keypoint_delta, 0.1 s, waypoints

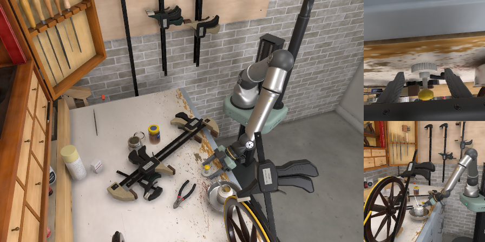R 120 989 715, -76 60 -25, 32 0 -95, 69. Base. Camera 1012, 0 69 73, 100 0 0

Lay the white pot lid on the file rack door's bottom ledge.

R492506498500500500500500500 B500500500
